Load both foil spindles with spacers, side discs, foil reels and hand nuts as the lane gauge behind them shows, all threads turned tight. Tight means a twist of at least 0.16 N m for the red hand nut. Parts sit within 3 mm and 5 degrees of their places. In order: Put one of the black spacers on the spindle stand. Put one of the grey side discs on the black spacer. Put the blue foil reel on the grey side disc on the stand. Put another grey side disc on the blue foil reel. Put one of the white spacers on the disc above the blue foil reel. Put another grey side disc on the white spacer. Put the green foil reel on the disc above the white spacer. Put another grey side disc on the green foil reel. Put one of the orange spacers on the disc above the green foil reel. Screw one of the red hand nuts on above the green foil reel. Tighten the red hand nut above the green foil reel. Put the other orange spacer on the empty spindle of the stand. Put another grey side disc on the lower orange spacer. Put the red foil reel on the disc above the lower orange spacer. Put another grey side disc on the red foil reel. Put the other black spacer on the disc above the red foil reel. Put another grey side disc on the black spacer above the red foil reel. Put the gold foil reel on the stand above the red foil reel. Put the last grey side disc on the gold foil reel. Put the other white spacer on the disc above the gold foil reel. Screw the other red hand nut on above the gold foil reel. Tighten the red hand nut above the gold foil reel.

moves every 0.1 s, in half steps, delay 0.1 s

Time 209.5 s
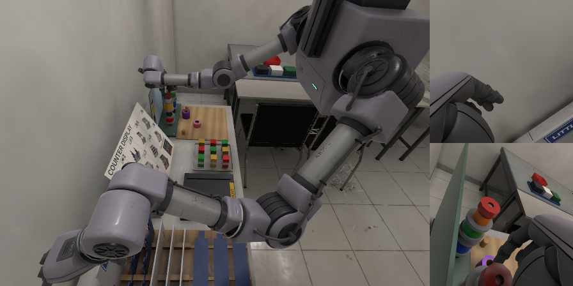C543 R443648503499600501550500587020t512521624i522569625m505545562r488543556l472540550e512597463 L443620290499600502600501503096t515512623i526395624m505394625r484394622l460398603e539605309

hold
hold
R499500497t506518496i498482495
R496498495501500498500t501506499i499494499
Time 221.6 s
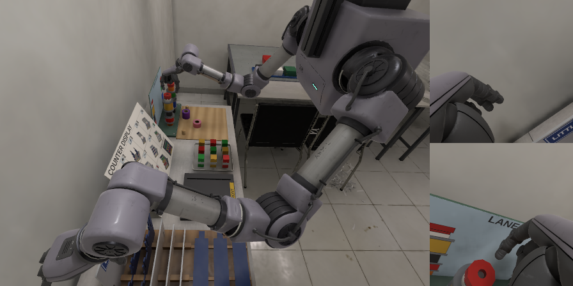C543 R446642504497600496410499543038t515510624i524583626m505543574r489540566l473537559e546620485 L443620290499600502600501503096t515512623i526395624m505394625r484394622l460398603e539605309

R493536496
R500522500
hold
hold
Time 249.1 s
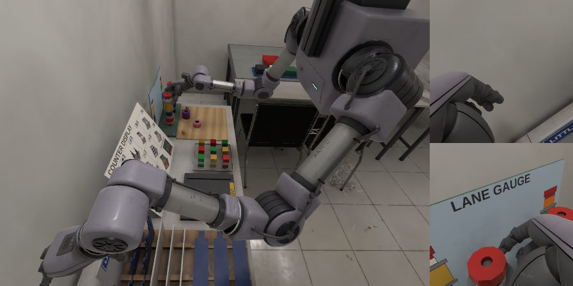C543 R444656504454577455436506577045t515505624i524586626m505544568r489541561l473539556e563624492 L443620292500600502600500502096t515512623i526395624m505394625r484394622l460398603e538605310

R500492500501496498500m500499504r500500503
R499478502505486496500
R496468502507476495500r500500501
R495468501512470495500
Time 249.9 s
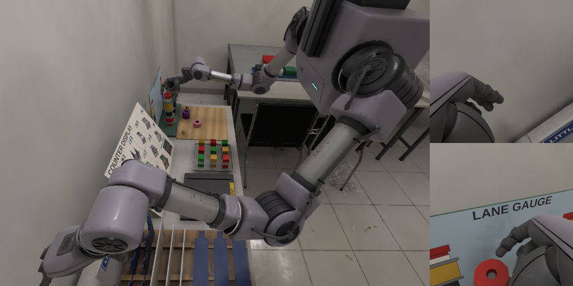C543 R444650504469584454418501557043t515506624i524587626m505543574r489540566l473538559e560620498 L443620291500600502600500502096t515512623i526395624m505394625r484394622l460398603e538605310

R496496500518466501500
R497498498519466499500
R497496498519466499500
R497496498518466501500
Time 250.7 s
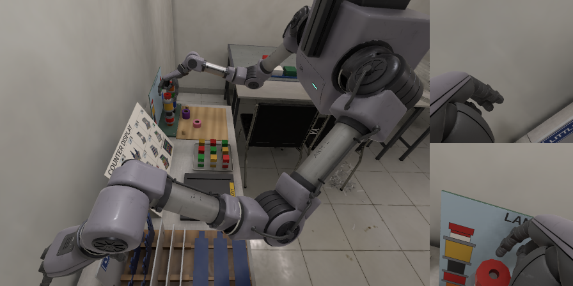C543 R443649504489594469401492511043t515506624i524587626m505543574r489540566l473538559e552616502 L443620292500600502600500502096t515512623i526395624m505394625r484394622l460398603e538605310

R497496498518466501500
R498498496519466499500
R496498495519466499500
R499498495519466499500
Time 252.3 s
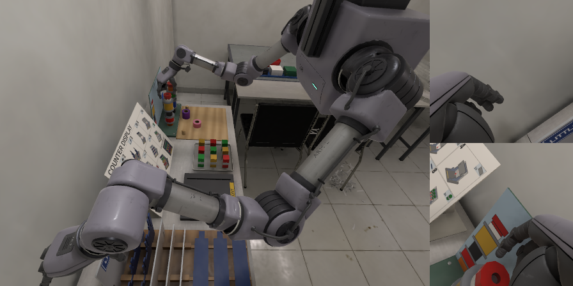C543 R442648503500600500415500448040t515508624i524584626m505543574r489540566l473538559e539611498 L443620292500600502600500502096t515512623i526395624m505394625r484394622l460398603e538605310

R500502500t500510500i499489500
Rt500508500i499489500
Rt500507500i499489500
Rt500497500i500497500
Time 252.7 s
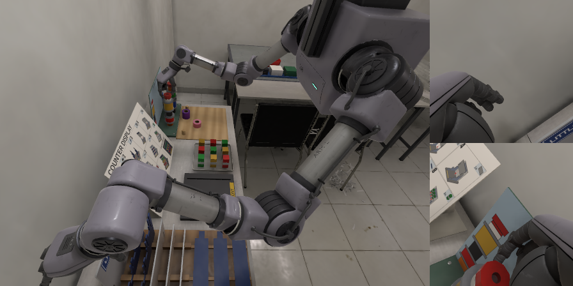C543 R442648503500600500415500448023t515519625i523572626m505543574r489540566l473538559e539611498 L443620292500600502600500502096t515512623i526395624m505394625r484394622l460398603e538605310

Rt500506498i499491497m500500499r500500499l500500499
Rt501516496i498482494m500500497r500500497l500500497
Rt502523495i498477492
R502498501500506500500m500500497r500500497
R502500501500540500500t503524495i498475492m500500497r500500497l500500498
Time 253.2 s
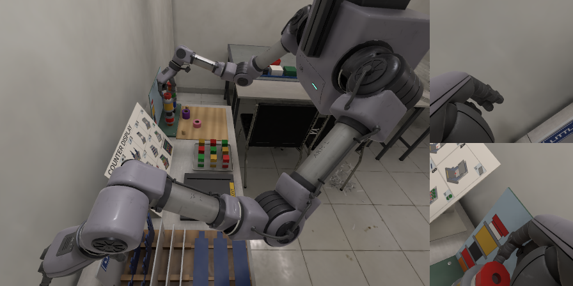C543 R442648503500600500414500448021t514520624i523570625m505543572r489540564l473538557e539611498 L443620291500600502600500502096t515512623i526395624m505394625r484394622l460398603e538605310

R503500502500578500500m500500497l500500498
R503500502502596501500t504523494m500500497r500500497l500500498
R503500502502600501500m500500497l500501498
R504500500502602501500m500500497r500501497l500501498
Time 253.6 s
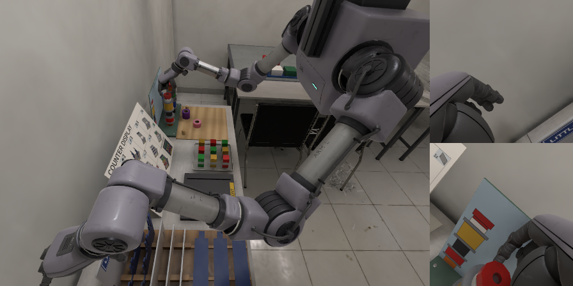C543 R442648503500600500400500491020t513521624i523570626m505543568r489540560l473538555e544617492 L443620291500600502600500502096t515512623i526395624m505394625r484394622l460398603e538605310

R504500500500602500500
R504500500500602500500t507522495i498474491m500500497r500501498l500501498
R503500499501596498500t511521495m500501498r500501498
R501500494501562498500
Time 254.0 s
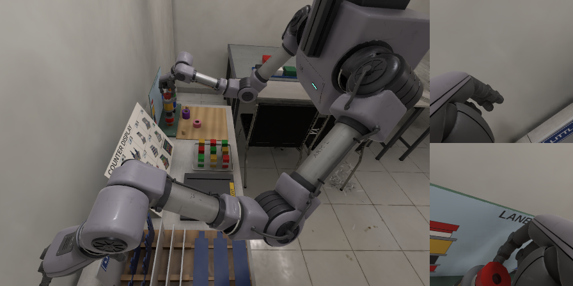C543 R443648504499600499420500560018t508523623i522569626m505543565r488541557l473539553e541620476 L442620292499600502600500502096t515512623i526395624m505394625r484394622l460398603e538605310

Rt513520495m500501499r500501499l500501499
R496500491500506500500
Rt514519495r500501500
hold
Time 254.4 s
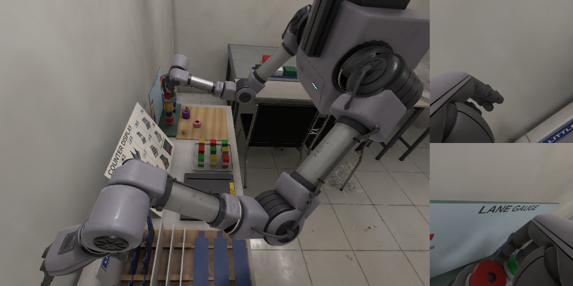C543 R444648505500600501439499580016t509525623i522567625m505545563r488542556l472540551e538619471 L443621292500600502600500502096t515512623i526395624m505394625r484394622l460398603e538605310

R493500489497492501500
R493500489497458501500t515519495
R491500488498422499500
R489500487497402498500
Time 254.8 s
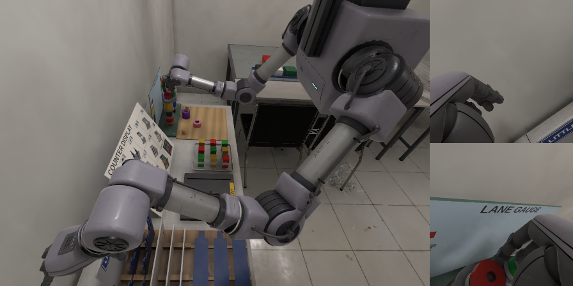C543 R444648505500600502431499573017t511524623i522567625m505545563r488543556l472540551e540620473 L443621292500600502600500502096t515512623i526395624m505394625r484394622l460398603e538605310

R488500484496396500500
R490500481495394502500t505520494
R494500478495402502500
R497500480495436501500
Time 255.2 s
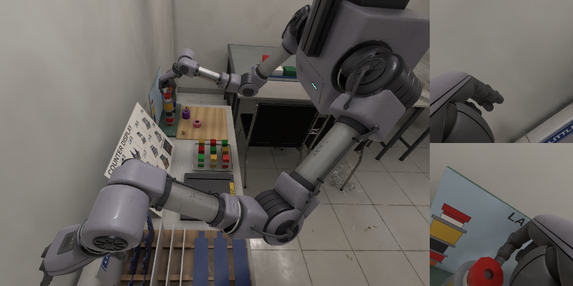C543 R443648506500600502401500510017t516524624i522568626m505545563r488543556l472540551e544619488 L442621292499600503600500502096t515512623i526395624m505394625r484394622l460398603e538605310

R502500480496472500500t502519495
hold
hold
Rt505514497i498482494
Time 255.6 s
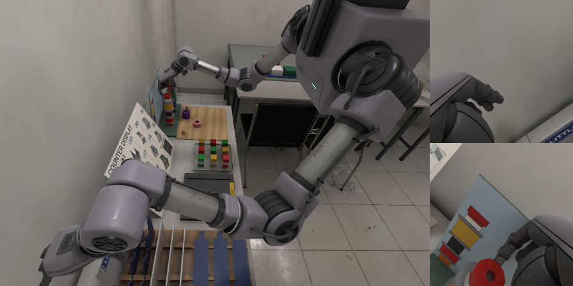C543 R442648505499600502402499483016t510525623i522568626m505545563r488543556l472540551e543616493 L442620292499600503600501502096t515512623i526395624m505394625r484394622l460398603e538605309

Rt503504500i499494499
Rt502499500i500501500
Rt503499500
Rt503499500
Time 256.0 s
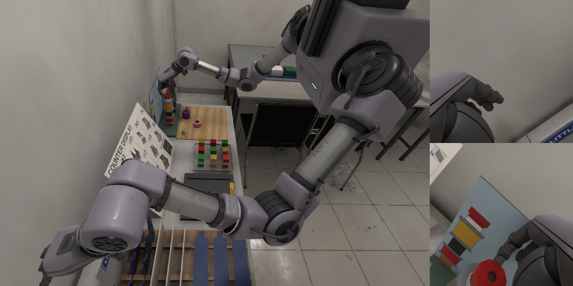C543 R442648504499600501402499483018t508524623i523571626m505545563r488543556l472540551e544616494 L442620292499600502600501502096t515512623i526395624m505394625r484394622l460398603e538605309

R503500495498500499500t503500500i500499499
R500496504496504491500t502499500i500501500
R499496511493510480500t503495500i500505499m500499503r500499503l500499502
R496494516490512473500t504490500i501508499m500499507r500499505l500499504
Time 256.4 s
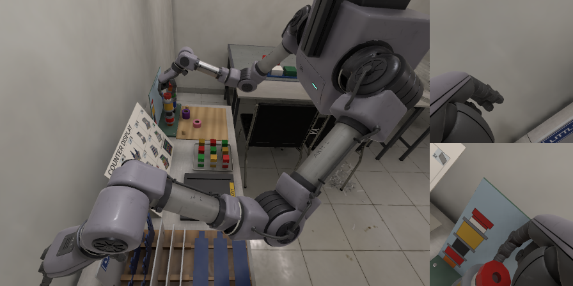C543 R443648503502600499401502483023t511521623i523574626m505545563r488543556l472540551e543615493 L443620291500600502600500502096t515512623i526395624m505394625r484394622l460398603e538605309

R497494517489514471500t503489500i501512499m500498507r500499505l500499504
R497496517491516472500t502492501i501508500m500500506r500499505l500499505
R499500513493514473500i500503501m500500505r500499505l500499504
R503512506494508483500r500499504l500499504
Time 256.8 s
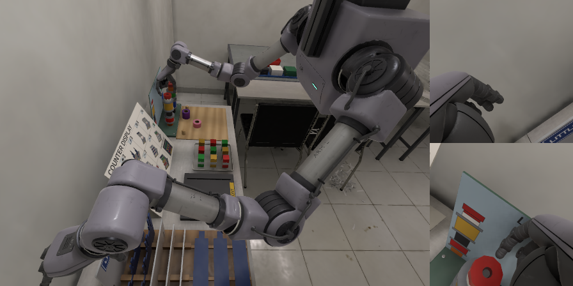C543 R443647507521597491402520493038t514510624i524585625m505543570r488541562l473539556e533609493 L443620292499600502600500502096t515512623i526395624m505394625r484394622l460398603e538605310

R508522502l500499502
R512520500i500499500
R508508498
R505500499
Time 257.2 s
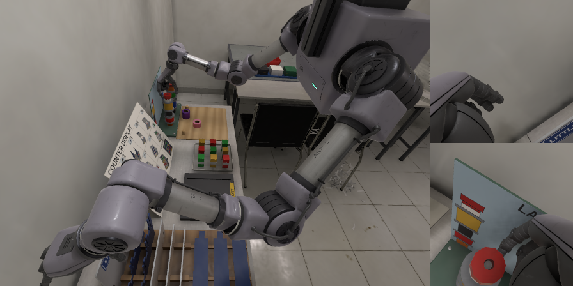C543 R445650507528595487404528496040t515509625i524584626m505543574r489540566l473538559e531608493 L443620292500600502600500502096t515512623i526395624m505394625r484394622l460398603e538605310

R506502497
R505502499
hold
hold
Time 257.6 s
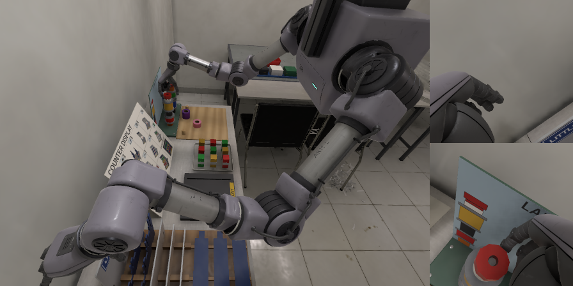C543 R446650507528595487404527496040t515509625i524584626m505543574r489540566l473538559e532609493 L443620292500600502600500502096t515512623i526395624m505394625r484394622l460398603e538605310

hold
R493496501t500499500i500499500
R486490504t500503500i500501500
R486484501501496505500i500501500
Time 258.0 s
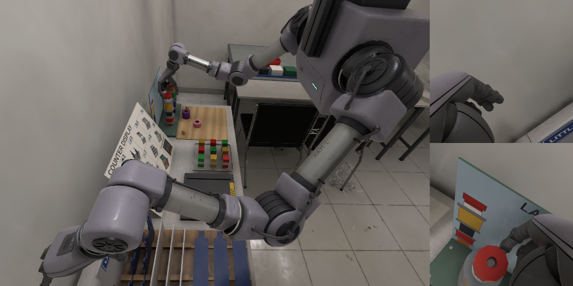C543 R445650507528595487404527496040t515508625i524584626m505543574r489540566l473538559e532608493 L443620291500600502600500502096t515512623i526395624m505394625r484394622l460398603e538605310

R493482496503490511500
R499486490504482516500t501500500i500496500
R500496488506476522500t501508499i499488499m500500498r500500498l500500499
R501502487507472525500t500501500i500498500m500500501r500500501l500500501
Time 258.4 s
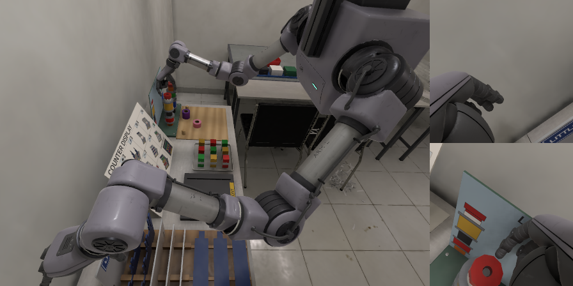C543 R443647506520598492403519487036t515511625i524582626m505543574r489540566l473538559e532609493 L443620292500600502600500502096t515512623i526395624m505394625r484394622l460398603e538605310

R502504485507474525500t500503500i500497500m500500501r500500501l500500501
R501504487507476525500t499497500i500504500
R501504489504478521500t500498500
R501502494502486513500
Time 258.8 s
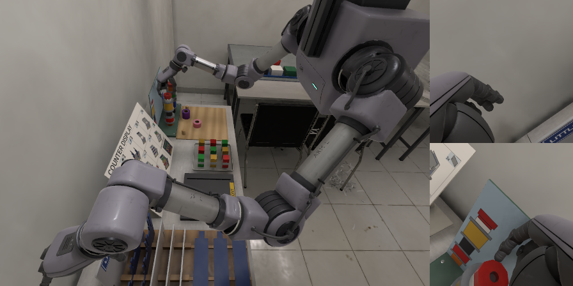C543 R442647504503600499405503470032t515514624i523579626m505543574r489540566l473538560e540613495 L443620291500600502600500502096t515512623i526395624m505394625r484394622l460398603e538605310

hold
hold
hold
R500502500t500502500i500498500
R500504500t500505500i500495500
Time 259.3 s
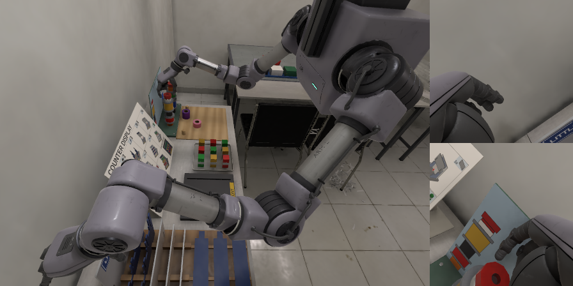C543 R442648503500600500406500466034t515512624i524581625m505543574r489540566l473538560e542614496 L443620291500600502600500502096t515512623i526395624m505394625r484394622l460398603e538605310

Rt500509500i499492500
Rt500511500i499490500
Rt500510500i499489500
Rt500497500i499489500
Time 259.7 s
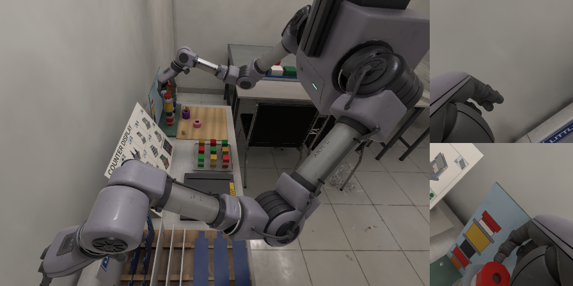C543 R442648503500600500406500466023t515520625i523573626m505543574r489540566l473538560e542614496 L443620292500600502600500502096t515512623i526395624m505394625r484394622l460398603e538605310

Rt501507498i500493498m500500499r500500499l500500499
R502500501500506500500t502517496i499485495m500500497r500500497l500500497
R503502502500538500500t502527493i498479492
R503500502500574500500t502524494m500500497r500500497l500500497
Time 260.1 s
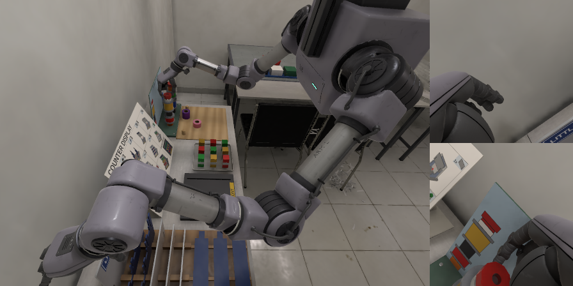C543 R442648503500600500406500467021t515520624i523571626m505543573r489541565l473538559e542614496 L443620291499600502600500502096t515512623i526395624m505394625r484394622l460398603e538605310

R502500501500592500500t503525493i498476492m500500497r500500497l500500498
R502500501500596500500m500500497l500500498
R503500502501596498500m500500497r500500497l500500498
R503500502503596499500t505524494m500500497l500500498
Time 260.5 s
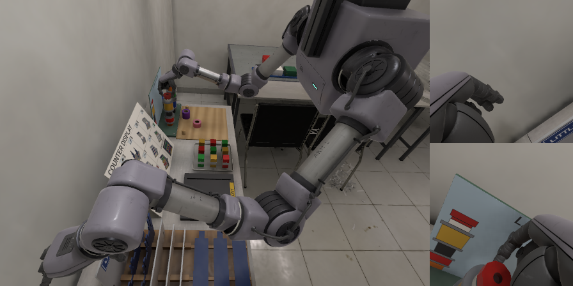C543 R443648503500600499403500526020t513522624i523570625m505543569r489541561l473538556e544620484 L443620291500600502600500502096t515512623i526395624m505394625r484394622l460398603e538605310

R503500499503598499500m500500497r500501497l500501498
R503500499503592499500
R502500501503558499500t506524493i498476492m500500497r500501498l500501498
hold
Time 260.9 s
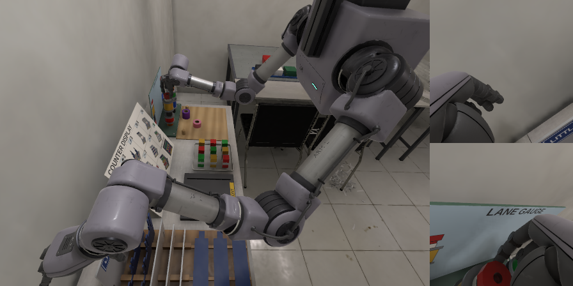C543 R443648503500600500442500581020t513522624i523570625m505543566r488541558l473538553e537619470 L443620291499600502600500502096t515512623i526395624m505394625r484394622l460398603e538605310

Rm500501498r500501498l500501498
R502500501500500500500
hold
R500500500500504500500
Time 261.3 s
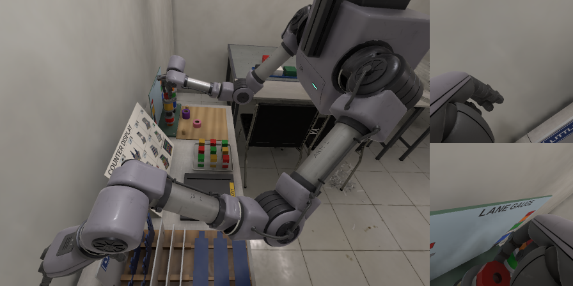C543 R444648503500600500450499587020t514522624i523570625m505544563r488542556l472539551e535618468 L443620291500600502600500502096t515512623i526395624m505394625r484394622l460398603e538605310

R500500500500522500500
R502500501500544500500
R501500498500556500500
R501500498500554500500
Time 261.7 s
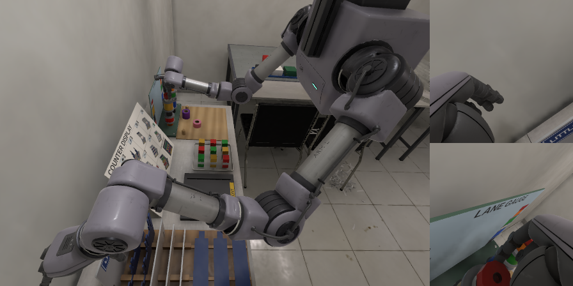C543 R444648503499600500464500593020t514522624i523570625m505544563r488543556l472540551e532616467 L443620291499600502600500502096t515512623i526395624m505394625r484394622l460398603e538605310

R500500500500534500500
R502500501500514500500
hold
hold
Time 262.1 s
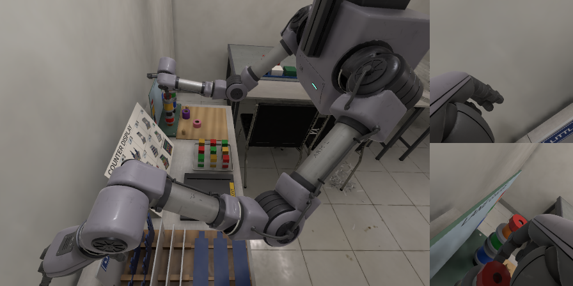C543 R444648502499600500489500599020t514522624i523570625m505544563r488543556l472540551e527612464 L443620291499600502600500502096t515512623i526395624m505394625r484394622l460398603e538605310

R498498499t504519496i499481495m500501500l500501500
R500498496501498498500t501506499i499494499m500501500
R517500494500484500500t500499500i500501500m500499500l500499500
R536502489500468500500m500499500l500499500
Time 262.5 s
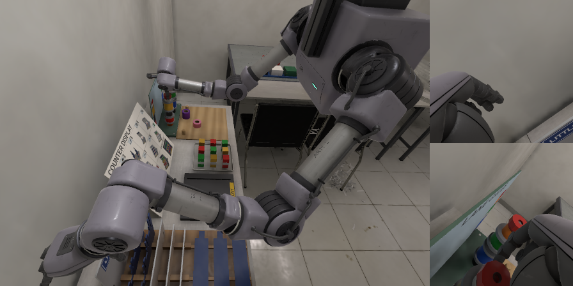C543 R444648502500600501488499599022t514522624i523572626m505545563r488543556l472540551e527612464 L443620292499600502600500502096t515512623i526395624m505394625r484394622l460398603e538605310

R553504480498460499500t500498500
R553504468498460499500t500498500i500496499
R536504456498460499500t500496500i500496499
R514502451500458500500t500493500i500500499m500500503r500499503l500499502
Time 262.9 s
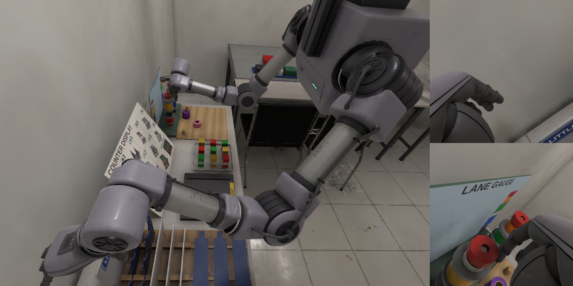C543 R454648498500600501462499593025t515520624i523577626m505544563r488543556l472539551e540621464 L443621292500600503600500502096t515512623i526395624m505394625r484394622l460398603e538605310

R490500457500458500500t500491500i500506500m500500506r500498506l500499504
R470500472500458500500t500491500i501512500m500501507r500498508l500499506
R457500494498458499500i501513500m500500506l500499505
R458500517497458501500i501515500m500500505r500500504l500499504
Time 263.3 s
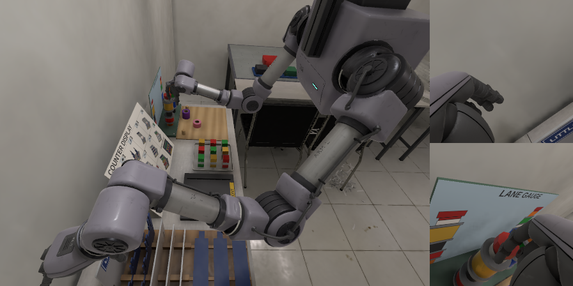C543 R451648490500600501437499578035t514510624i523577625m505544569r489540562l473538556e545623461 L443620291500600502600500502096t515512623i526395624m505394625r484394622l460398603e538605309

R469500542499458502500i501514500m500499504l500500503
R482500556500460500500i501510500r500500502
R484500553500460500500m500500501
R481498542499460502500i500496500
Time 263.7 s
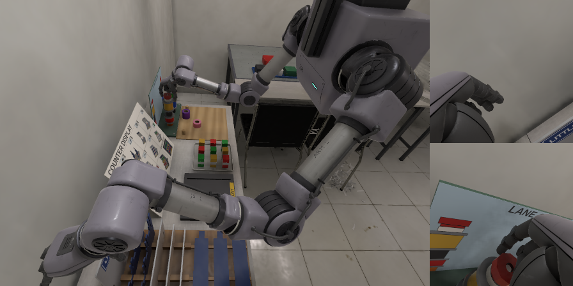C543 R446649499500600500417500556044t514508624i525591625m505543574r489540566l473538559e543622471 L443620292500600502600500502096t515512623i526395624m505394625r484394622l460398603e538605310

R484498523499460502500i499493500
R492498509500460500500
R497500501500460500500
R500500500500462500500
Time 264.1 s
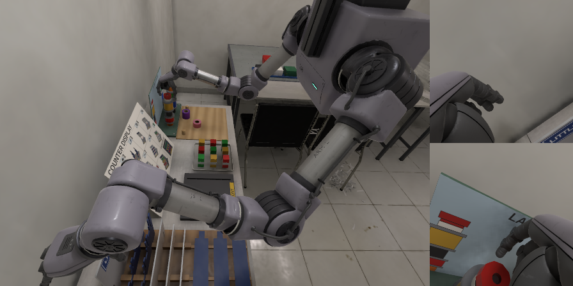C543 R443648503500600500404500529041t514508624i524585625m505544574r489540566l473538559e544620482 L443620291500600502600500502096t515512623i526395624m505394625r484394622l460398603e538605310

R500500500499462502500i500499500
R500500500499462502500
R499500502500468500500
R499500502500478500500
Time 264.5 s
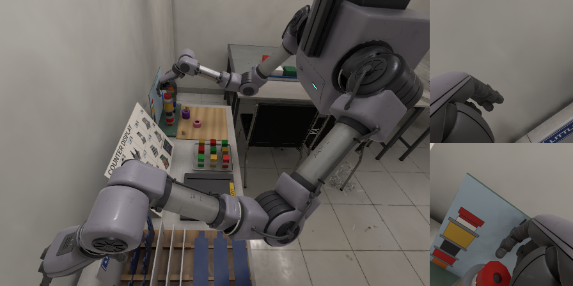C543 R443649503499600500400499502040t514508624i524584625m505544574r489540566l473538559e545619488 L443620292500600502600500502096t515512623i526395624m505394625r484394622l460398603e538605310

hold
R501500498500496500500
hold
hold
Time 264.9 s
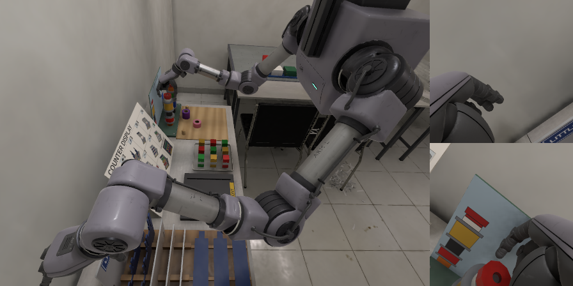C543 R443649503499600500400499495040t514508624i524584625m505544574r489540566l473538559e545618491 L443620291500600502600500502096t515512623i526395624m505394625r484394622l460398603e538605310

R497498501498462499500t501501500i500498500
R497498501500430500500t501504500i500494500
R496496502499438502500t500508500i499491500
R498500499499468502500t500510500i499489500
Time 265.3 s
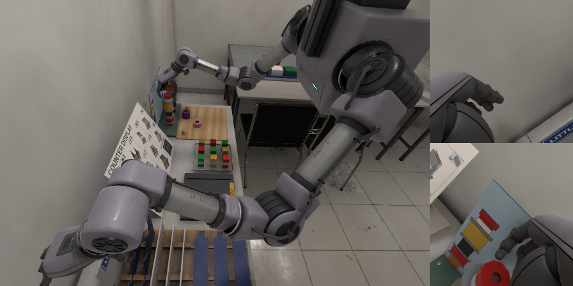C543 R442648503499600500406500465036t515510624i524580625m505544574r489540566l473538559e543615495 L443620292499600502600500502096t515512623i526395624m505394625r484394622l460398603e538605309

Rt500509500i499489500
R500500500500498500500t500508500i499489500
Rt500508500i500498500
Rt501502500i500495499
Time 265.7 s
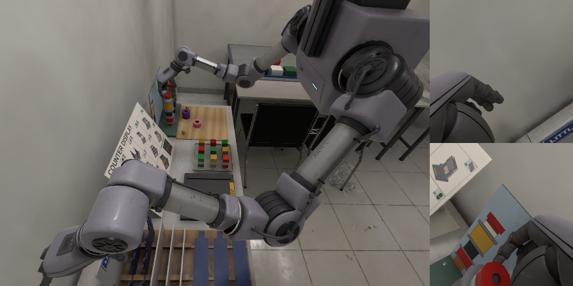C543 R442648503499600500410499457023t515519624i523571626m505544574r489540566l473538559e541613497 L443620291500600502600500502096t515512623i526395624m505394625r484394622l460398603e538605310

Rt501511498i499487496m500500497r500500497l500500498
R500502500500506500500t502519495i498477492
R502502501501542498500t501521495i498476492m500500497r500500497l500500497
R503502502501580498500t502523494i498475492m500500497r500500497
R505502503500602500500t503523494m500500497l500500498
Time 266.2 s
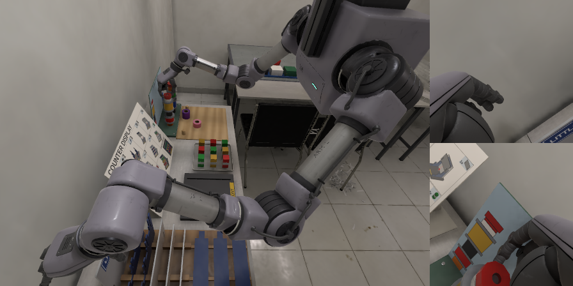C543 R442649503500600500405500468021t514521624i523570625m505544571r489540563l473538557e542614495 L443620292499600502600500502096t515512623i526395624m505394625r484394622l460398603e538605310

R505500503500606500500m500500497r500500497l500500498
R504500500500606500500t505523494m500500497r500500497l500500498
R504500500502600501500
R503500499503562499500m500500497r500501497l500501498
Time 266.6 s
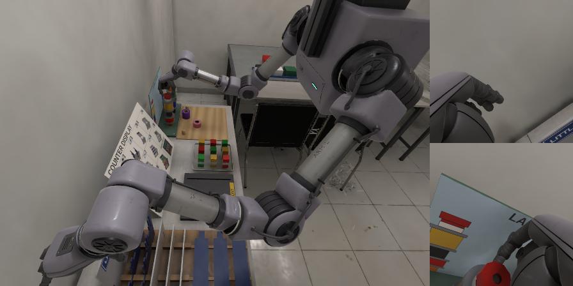C543 R443649503500600499409500541020t513521624i523570626m505544567r489540559l473538555e543620480 L443620291499600502600500502096t515512623i526395624m505394625r484394622l460398603e538605310

R502500501503526499500
Rt510522494m500500497l500501498
Rm500501498r500501499l500501498
R503500502501506498500
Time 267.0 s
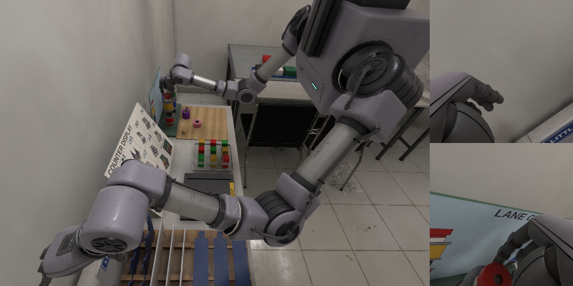C543 R443649503499600500424499565020t509522624i522569626m505544564r488541557l473539553e541620474 L443620291499600502600500502096t515512623i526395624m505394625r484394622l460398603e538605310

R502502501499536497500
R501502498499562497500
R501500498500550500500t511523494i498475491r500501500l500501500
hold
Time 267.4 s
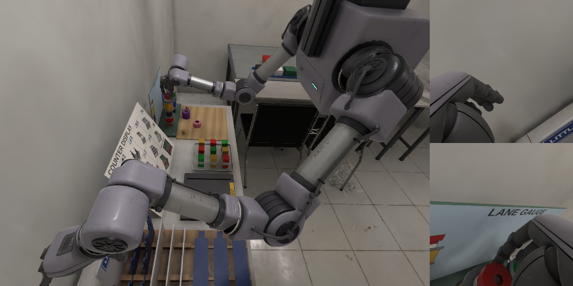C543 R443649503499600500440500580020t510521623i522569626m505545563r488542556l472540551e537619470 L443620291499600502600500502096t515512623i526395624m505394625r484394622l460398603e538605310

hold
hold
R501500498499538497500t514523494
R501500498499566497500
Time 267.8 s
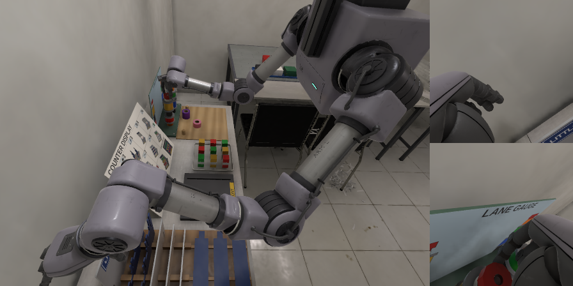C543 R443649503499600500446499584020t509521623i522569626m505545563r488543556l472540551e536618469 L443620292499600502600500502096t515512623i526395624m505394625r484394622l460398603e538605310

R499500497500554500500
hold
hold
Rt515524494
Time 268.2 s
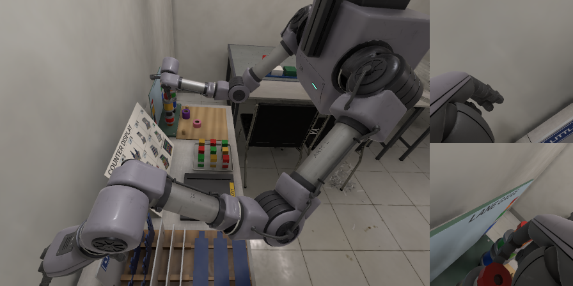C543 R443649503499600501475499597021t510521624i522569626m505545563r488543556l472540551e530614465 L443620292500600502600500502096t515512623i526395624m505394625r484394622l460398603e538605310

R499500497500510500500
R499502497498538499500
R499502497498564499500
R503500499501554498500
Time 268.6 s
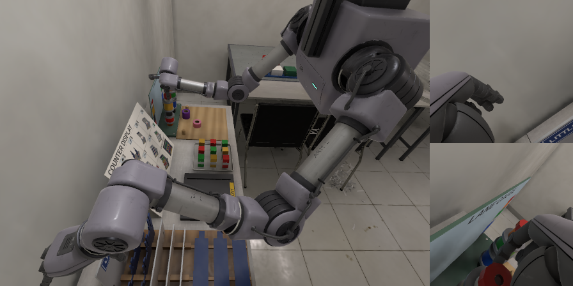C543 R443649502499600500484500599021t516521624i522569626m505545563r488543556l472540551e527612465 L443620292500600502600500502096t515512623i526395624m505394625r484394622l460398603e538605310

Rt502519495i498475491
Rt498517496
Rt495515496
Rt496511497i498482494
